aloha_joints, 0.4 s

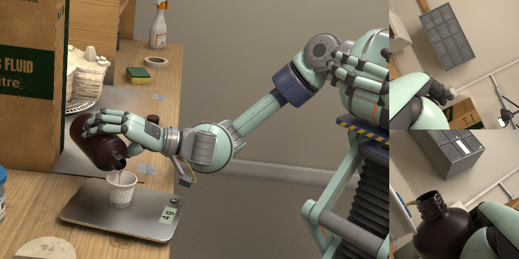R joints 26 30 -26 107 -50 -70 45, 644 -377 98, 54 -72 -44, 58 -7 81, 61, tips 17 7 124, 21 83 125, 4 84 126, -13 84 121. L joints 52 39 -20 123 85 -43 96, 476 61 397, -20 -97 17, -98 20 4, 96, tips 15 12 123, 21 -106 124, 4 -106 125, -13 -107 122. Torso joints 341. Camera 1258 432 589, -69 -61 -39, -70 70 13
[0.901, 0.676, -0.352, 2.153, 1.492, -0.754, 1.669, 1.00, 0.015, 0.012, 0.123, 0.021, -0.106, 0.124, 0.004, -0.106, 0.125, -0.013, -0.107, 0.122, 0.449, 0.520, -0.448, 1.860, -0.871, -1.219, 0.789, 0.64, 0.017, 0.007, 0.124, 0.021, 0.083, 0.125, 0.004, 0.084, 0.126, -0.013, 0.084, 0.121, 0.341]

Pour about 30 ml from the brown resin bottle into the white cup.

[0.900, 0.677, -0.352, 2.154, 1.492, -0.754, 1.669, 1.00, 0.015, 0.012, 0.123, 0.021, -0.106, 0.124, 0.004, -0.106, 0.125, -0.013, -0.107, 0.122, 0.449, 0.519, -0.448, 1.863, -0.870, -1.221, 0.787, 0.49, 0.018, 0.044, 0.117, 0.020, 0.060, 0.121, 0.004, 0.072, 0.123, -0.013, 0.079, 0.122, 0.341]
